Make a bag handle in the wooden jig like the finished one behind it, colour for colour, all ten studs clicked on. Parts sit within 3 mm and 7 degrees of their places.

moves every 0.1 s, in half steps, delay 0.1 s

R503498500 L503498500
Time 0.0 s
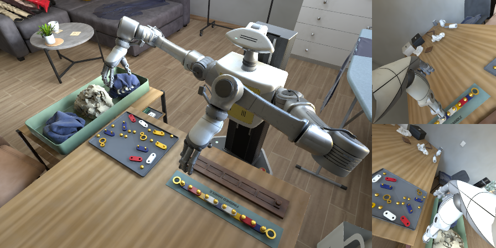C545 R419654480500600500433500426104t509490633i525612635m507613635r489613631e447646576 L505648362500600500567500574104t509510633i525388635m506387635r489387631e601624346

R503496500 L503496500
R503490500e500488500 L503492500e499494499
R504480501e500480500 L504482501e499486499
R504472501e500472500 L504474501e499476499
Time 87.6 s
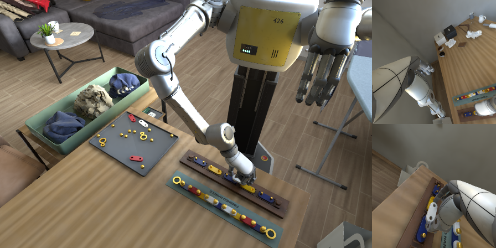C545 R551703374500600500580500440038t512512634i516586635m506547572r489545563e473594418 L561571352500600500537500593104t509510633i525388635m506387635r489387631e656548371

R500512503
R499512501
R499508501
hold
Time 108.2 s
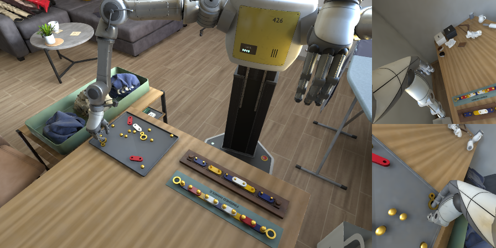C545 R397709441511597523456525414009t516533634i516568635m507547581r489543571e426584498 L561571353500600500537500593104t509510633i525388635m506387635r489387631e656548371

R507490510
R504484504
R501472501
R501466501
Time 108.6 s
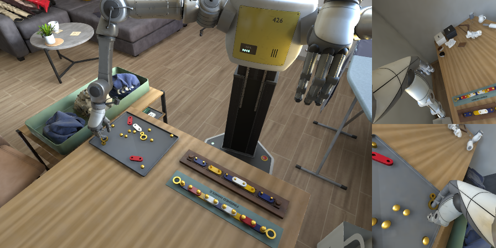C545 R398708443511597523456525414009t516533634i516568635m507547581r489543571e426582500 L561571353500600500537500593104t509510633i525388635m506387635r489387631e656548371

R501474501
hold
hold
hold
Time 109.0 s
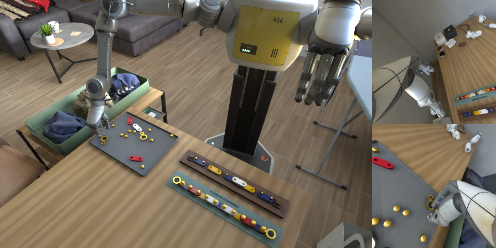C545 R398703443511597523456525414009t516533634i516568635m507547581r489543571e426578500 L561571353500600500537500593104t509510633i525388635m506387635r489387631e656548371

R506488500500498500500
R511478500500494500500
R523472502500492500500
R538472503500490500500
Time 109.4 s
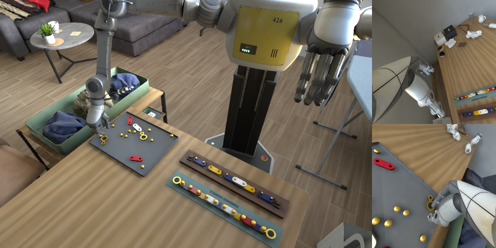C545 R399701443511597523458525413009t516533634i516568635m507547581r489543571e426576500 L561571353500600500537500593104t509510633i525388635m506387635r489387631e656548371

R555476505500490500500
R570480504500490500500
R586486503501490499500
R596488504501488499500
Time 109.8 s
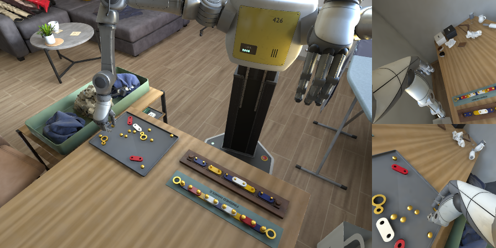C545 R409697443509597523464525410009t516533634i516568635m507547581r489543571e427570503 L561571353500600500537500593104t509510633i525388635m506387635r489387631e656548371

R602492504500488500500
R606496505500490500500e499508516
R609498505501490499500e498520517
R609500508501490499500e496526513
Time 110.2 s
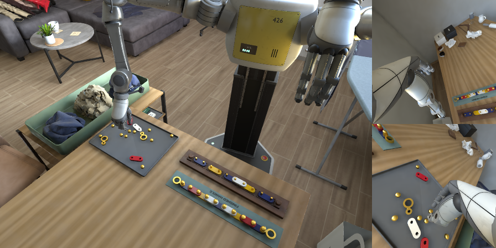C545 R430695443507597524471525408009t516533634i516568635m507547581r489543571e427568505 L561571353500600500537500593104t509510633i525388635m506387635r489387631e656548371

R608498504499488499500e496532507
R608498504499488499500e496540504
R606500505500490500500e495540490
R605502507500490500500e495538476
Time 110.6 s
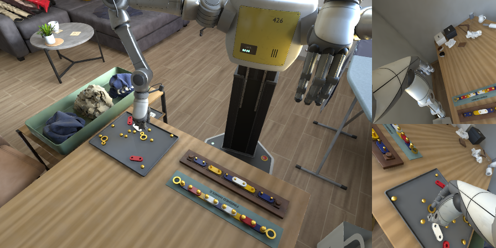C545 R453695444505597525479525406009t516533634i516568635m507547581r489543571e427574508 L561571353500600500537500593104t509510633i525388635m506387635r489387631e656548371

R598502506500488500500
R589506503500490497500
R574510502500490497500
R560512503500490500500
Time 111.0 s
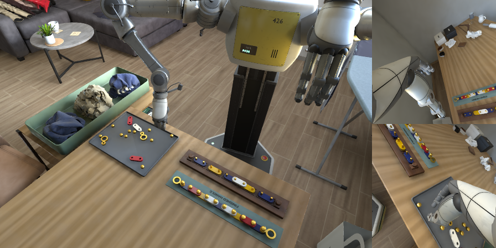C545 R473696445503597525486526404009t516533634i516568635m507547581r489543571e426582502 L561571353500600500537500593104t509510633i525388635m506387635r489387631e656548371

R543516504500490500500
R527518503
R513512501500496500500
hold
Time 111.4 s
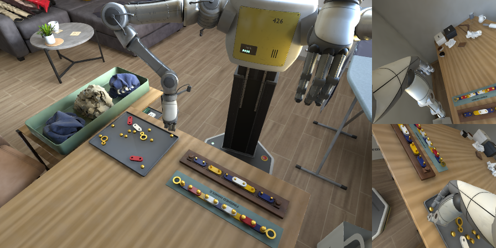C545 R482700446502597526492526404009t516533634i516568635m507547581r489543571e426589496 L561571353500600500537500593104t509510633i525388635m506387635r489387631e656548371

hold
hold
hold
R502510504
R502524507e500514492
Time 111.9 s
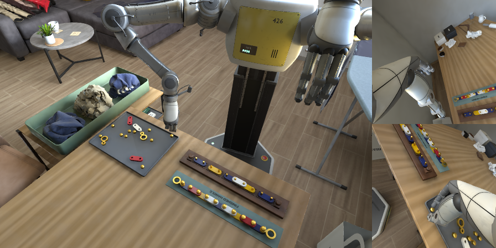C545 R483700446502597526494526404009t516533634i516568635m507547581r489543571e426590496 L561571353500600500537500593104t509510633i525388635m506387635r489387631e656548371

R502528507e502518486
R502524504
R501518501
R501512501
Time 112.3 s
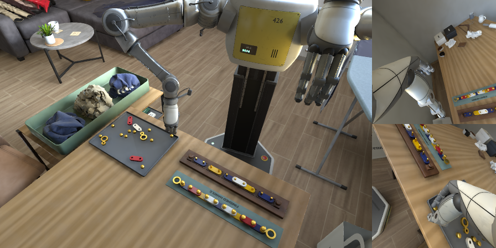C545 R483706447502597526493526404009t516533634i516568635m507547581r489543571e426594494 L561571353500600500537500593104t509510633i525388635m506387635r489387631e656548371

R501506501
R501502501
R496500502
R489500500
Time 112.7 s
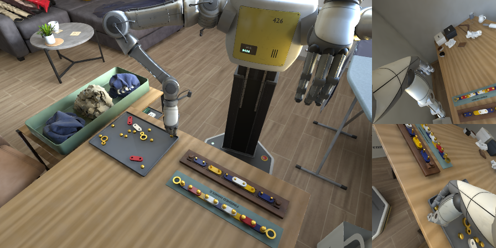C545 R483708447502597526494526404009t516533634i516568635m507547581r489543571e426595494 L561571353500600500537500593104t509510633i525388635m506387635r489387631e656548371

R486500501
R486500501
R484502499
R482504499
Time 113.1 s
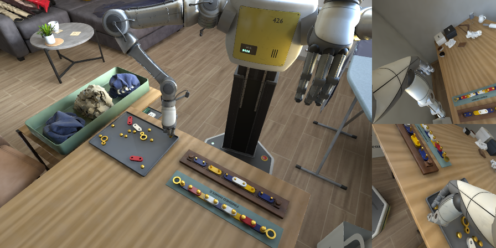C545 R480708447502597526494526404008t516533634i517568635m507547581r489543571e426594495 L561571353500600500537500593104t509510633i525388635m506387635r489387631e656548371

R482502499
R483498501i500501501
R492492500
R497484500
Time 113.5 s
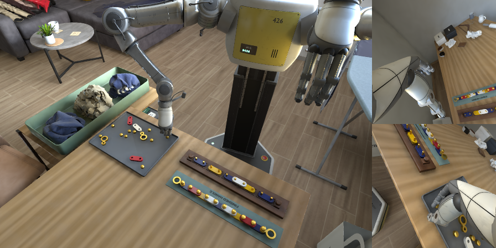C545 R476709446502597526494526404009t516533634i517568635m507547581r489543571e426593497 L561571353500600500537500593104t509510633i525388635m506387635r489387631e656548371

R501472501
R503466503
R501476501
R501490501
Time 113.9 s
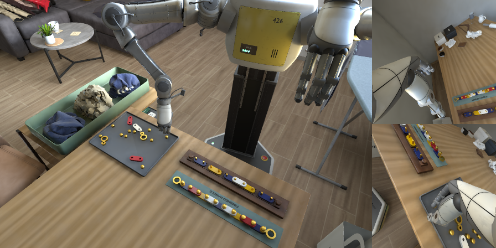C545 R475704446502597526493526404009t516533634i517568636m507547581r489543571e426589499 L561571353500600500537500593104t509510633i525388635m506387635r489387631e656548371

hold
hold
R503490500497502500500
R501480501493504502500
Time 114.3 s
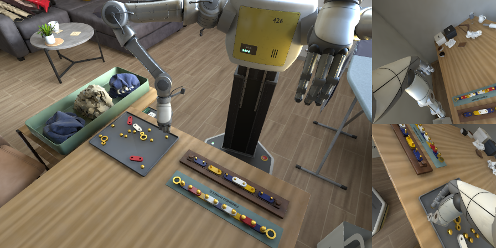C545 R475703446502597526493526404009t516533634i517568636m507547581r489543571e426588499 L561571353500600500537500593104t509510633i525388635m506387635r489387631e656548371

R501468501489504500500
R497460500487506499500e501476528
R487454488486506501500
R475452474487506502500
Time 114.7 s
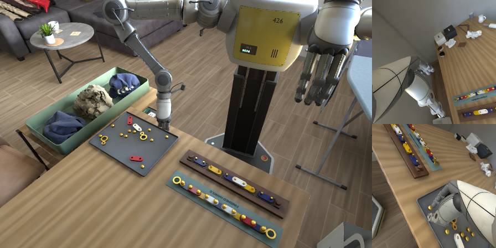C545 R475697446502598519490519402009t516533634i517568636m507547581r489543571e426585505 L561571353500600500537500593104t509510633i525388635m506387635r489387631e656548371

R462464462487506502500
R456480454486506503500
R457492455485506502500
R463498463487506502500
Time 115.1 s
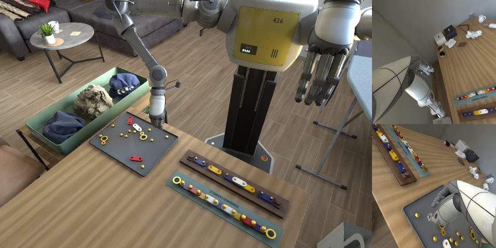C545 R466690436501600508485508401009t516533634i517568636m507547581r489543571e426580509 L561571353500600500537500593104t509510633i525388635m506387635r489387631e656548371

R471498473489506503500
R481498480490504502500
R491498489
hold
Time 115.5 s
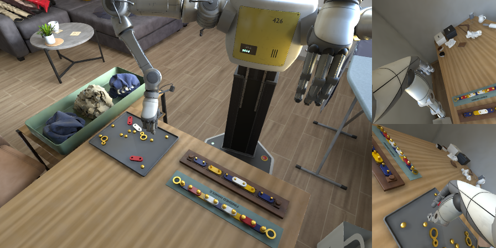C545 R460690431500600501482501402009t516533634i517568636m507547581r489543571e426581509 L561571353500600500537500593104t509510633i525388635m506387635r489387631e656548371

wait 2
Rt500499500i500502500
Rt498490502i499512502
Rt496477502i499524502
Rt494464500i499529501
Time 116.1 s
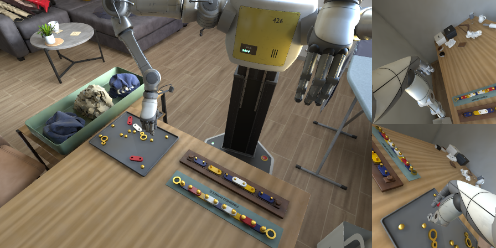C545 R460690430500600500482500402012t515531635i517571636m507547581r489543571e426582510 L561571353500600500537500593104t509510633i525388635m506387635r489387631e656548371

Rt495470498i500525499
Ri501514498
Rt499490498i501513497
hold
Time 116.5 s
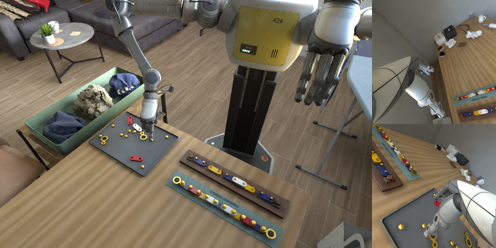C545 R460690430500600500482500402063t509495635i516602637m507547581r489543571e426582509 L561571353500600500537500593104t509510633i525388635m506387635r489387631e656548371

hold
R497498494t501504500i500499500
R490498488t501508500i499493500
R481498480t502510500i500491500e498494485
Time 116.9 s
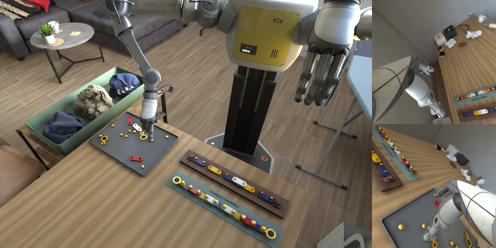C545 R459690430500600500482500402071t509492633i517609635m507547581r489543571e426582509 L561571353500600500537500593104t509510633i525388635m506387635r489387631e656548371

R475498471t502510500i500492499e498494479
R469498466t502510499i500493500e499500477
R466496463t502511496i500491497e499500477
R464498462t503511492i500490493e499500475
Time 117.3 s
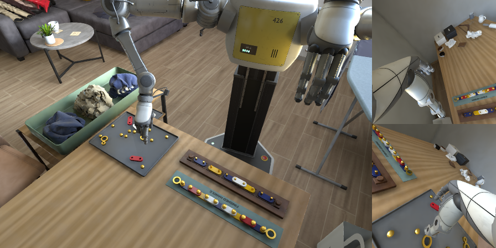C545 R454690424500600500482500402052t511504633i516598635m507547581r489543571e426581506 L561571353500600500537500593104t509510633i525388635m506387635r489387631e656548371

R464500462499500501500t503510490i500489490e500504470
R464504462t502510492i500490491
R466510463t502510496i501490495
R469522466t500502501i500501500
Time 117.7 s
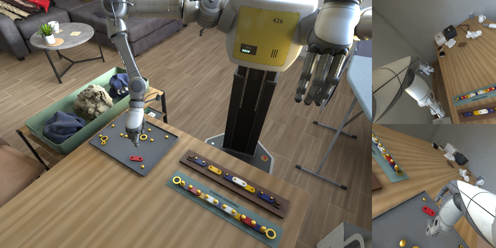C545 R446691415500600500482500402031t514518623i516584626m507547581r489543571e426581501 L561571353500600500537500593104t509510633i525388635m506387635r489387631e656548371

R473532473i500498499m500500497r500500498
R482540481t499494501i500497499m500500499r500500501
R490542488t500500498i500498498r500500501
R494538495i500497500m500500502
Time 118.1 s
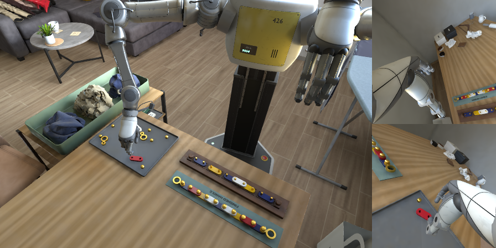C545 R440697409501600500482500402027t514520624i517579624m507547579r489543570e426587496 L561571353500600500537500593104t509510633i525388635m506387635r489387631e656548371

R499528499t501504498i500498500m500500501
R500514500
Rt501504500
Rt500501500i500498499
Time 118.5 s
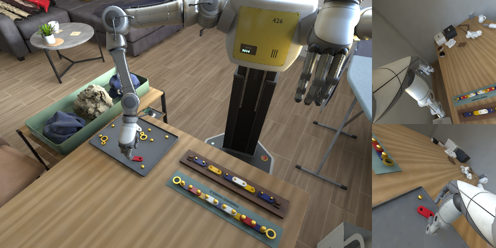C545 R438704408500600500482500402024t515522622i517576623m507547580r489543572e426593495 L561571353500600500537500593104t509510633i525388635m506387635r489387631e656548371

Rt500503500i501495499m500500498r500500497
R504500501i500500501m500500501r500500499
R504516501i500499500m500500499
R507532501i499502501m500500501r500500502
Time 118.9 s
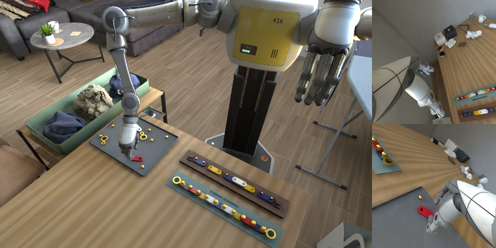C545 R439705408500600500482500402019t516525622i518574623m507547580r489543570e426594495 L561571353500600500537500593104t509510633i525388635m506387635r489387631e656548371

R504536501500498500500i500501500r500500501
R504532501
R501524501
R503514500
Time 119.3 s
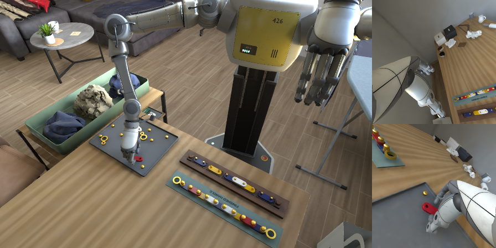C545 R439712408500600500483500402020t516526622i517575624m507547580r489543571e427600494 L561571353500600500537500593104t509510633i525388635m506387635r489387631e656548371

R504510501e502508489
R501506501
hold
hold
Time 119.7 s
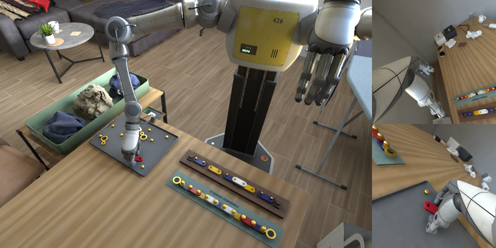C545 R439714408500600500482500402019t516526622i518575623m507547580r489543571e427602493 L561571353500600500537500593104t509510633i525388635m506387635r489387631e656548371

Ri499501501
Ri499502501
Rt500501501i499500501
Rt500504501i500496501
Rt501504500
Rt501505500i501495500
Rt501506500i501495500
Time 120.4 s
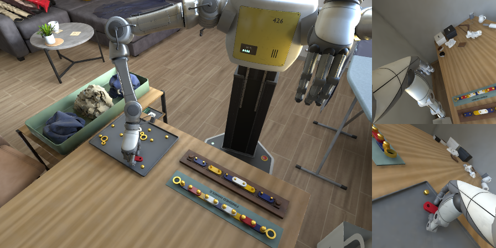C545 R439714408500600499482499402015t516529622i517573624m507547580r489543571e427603493 L561571353500600500537500593104t509510633i525388635m506387635r489387631e656548371

Ri501495500
Rt501505500i501495500
Rt500501500i500497500
Rt500503499i500496499
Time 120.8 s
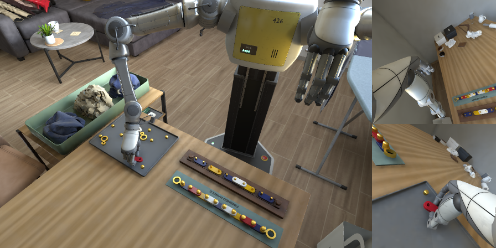C545 R439714407500600499482499402009t517534623i518571624m507547580r489543571e427603493 L561571353500600500537500593104t509510633i525388635m506387635r489387631e656548371

Rt501506498i501493497m500500497r500500497
Rt500508497i501491496
Rt500508498m500500496r500500497
Rt500507498m500500497r500500497
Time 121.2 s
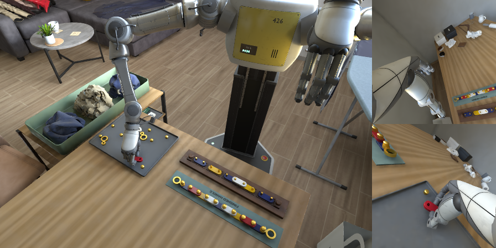C545 R439714408500600499482500402008t517535622i518570623m507547577r489543569e427603493 L561571353500600500537500593104t509510633i525388635m506387635r489387631e656548371

R503500503t500507498i501492498m500500497r500500497
Rt500507498m500500497r500500497
Rt500507498m500500497r500501497
hold
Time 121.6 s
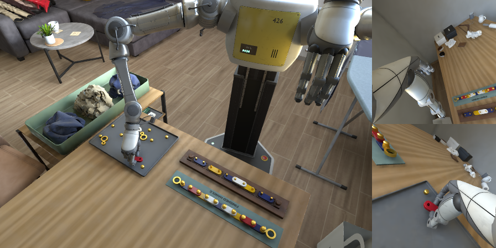C545 R439714408500600500482500402008t517535622i518570623m507547574r489543565e427603493 L561571353500600500537500593104t509510633i525388635m506387635r489387631e656548371

Rt500507498m500500497r500501497
hold
Rt500507498m500500497r500501498
Rt500507498m500501498r500501498
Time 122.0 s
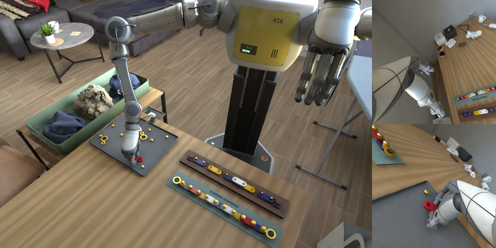C545 R439714408500600500482500402008t517535622i518570623m507547570r489545562e427603493 L561571353500600500537500593104t509510633i525388635m506387635r489387631e656548371

Rt500507498m500501498
R503496503t500507498r500501499
R503488503t500507498m500501499
R503480503500502500500t500507498
R504472501500504500500t500507498
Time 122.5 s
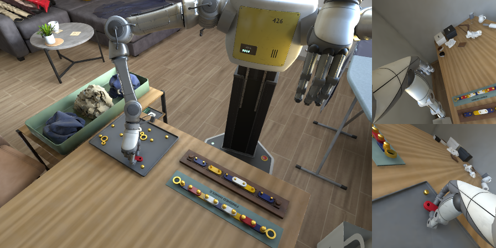C545 R439713408500600500482500402008t517535622i518570623m507549568r489546560e427602493 L561571353500600500537500593104t509510633i525388635m506387635r489387631e656548371

R511464497500506500500t500507498
R521460495500508500500t500507498
R538460488501508501500t500507498
R553462484501508501500t500507498
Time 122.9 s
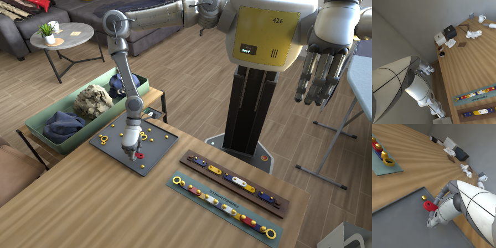C545 R442706407500600500477500403009t517535622i518570623m507549568r489546560e427596493 L561571353500600500537500593104t509510633i525388635m506387635r489387631e656548371

R573470477500508500500t500507498
R586478471500508500500t500507498e509502443
R598486467500508500500t500507498e515514427
R605490466500508500500t500507498e521524421
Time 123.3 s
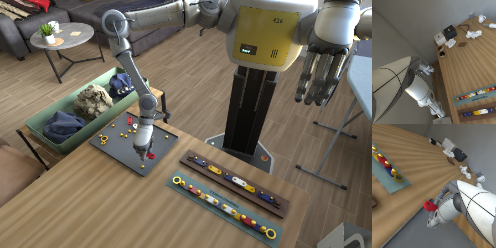C545 R458701401500600500472500404009t517535622i518570623m507549568r489546560e427594485 L561571353500600500537500593104t509510633i525388635m506387635r489387631e656548371

R610496465501508501500t500507498e525534420
R612498464501508501500t500507498e532540415
R609498464499508501500t500507498e539538411
R607498466499508501500t500507498e546540412
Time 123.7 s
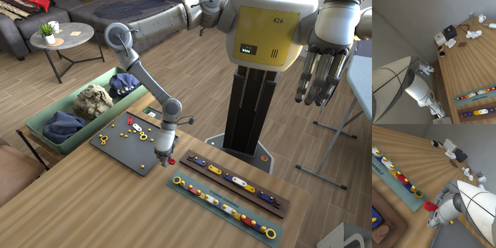C545 R480700394500600500466500406009t517535622i518570623m507549568r489546560e432600469 L561571353500600500537500593104t509510633i525388635m506387635r489387631e656548371

R610498465500508500500t499507498e553542413
R609498464500508500500t499507498e560536411
R609498464500508500500t499508498e566536414
R609498464500508500500t499508498e571538419
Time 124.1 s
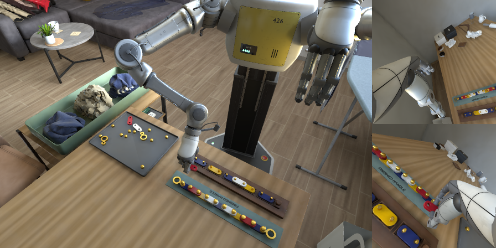C545 R503700386500600500460500408009t517535622i518570623m507549568r489546560e443608450 L561571353500600500537500593104t509510633i525388635m506387635r489387631e656548371

R609498464500508500500t499508497e579536423
R607498466499508501500t499508497e582532428
R607496466499508501500t499508497e589532432
R607498466500508500500t499507498e594532439
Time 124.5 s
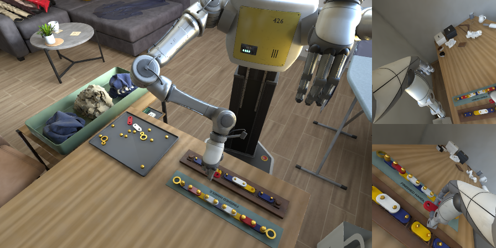C545 R526700378500600500454500411009t517535622i518570623m507549568r489546560e459615434 L561571353500600500537500593104t509510633i525388635m506387635r489387631e656548371

R606498464500508500500t499507498e597526445
R605498466499508499500t499507498e598524452
R599498469497508500500t499507498e594520459
R588500472499508501500t499507498e589518468
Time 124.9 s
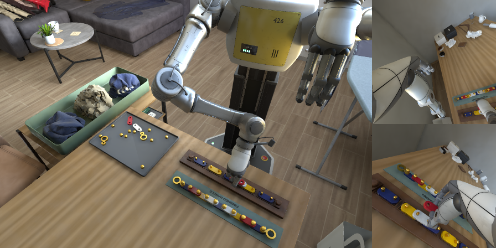C545 R549700370500600500449500414009t517535622i518570623m507549568r489546560e480621422 L561571352500600500537500593104t509510633i525388635m506387635r489387631e656548371

R574502476500508500500t499507498e578516477
R560504482499508499500t499507498e567516486
R543508488499506499500t499507498e551514492
R529508492499504499500t499507498
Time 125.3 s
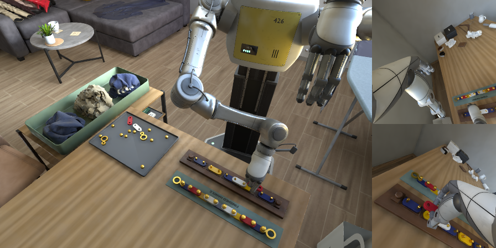C545 R564701365500600500444500417009t517535622i518570623m507549568r489546560e497625416 L561571352500600500537500593104t509510633i525388635m506387635r489387631e656548371

R515506498t499508498
Rt499508498
Rt499508497
Rt499508497
